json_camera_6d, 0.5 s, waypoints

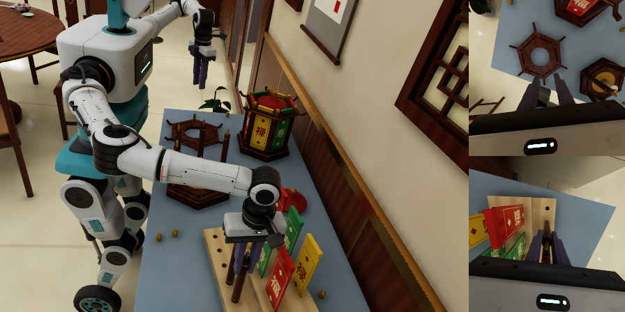R 23 267 795, -15 81 57, -97 -1 -23, 21. L -145 -297 1361, -15 81 57, 59 54 -60, 35. Base. Camera 834, 15 -81 -57
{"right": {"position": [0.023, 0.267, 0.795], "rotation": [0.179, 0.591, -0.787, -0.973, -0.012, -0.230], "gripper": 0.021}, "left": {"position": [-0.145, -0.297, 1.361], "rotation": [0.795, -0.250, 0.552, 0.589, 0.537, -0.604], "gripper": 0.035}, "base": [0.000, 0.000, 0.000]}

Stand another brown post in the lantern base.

{"right": {"position": [-0.008, 0.210, 0.771], "rotation": [0.179, 0.591, -0.787, -0.973, -0.010, -0.229], "gripper": 0.000}, "left": {"position": [-0.145, -0.297, 1.362], "rotation": [0.795, -0.250, 0.552, 0.588, 0.538, -0.604], "gripper": 0.035}, "base": [0.000, 0.000, 0.000]}
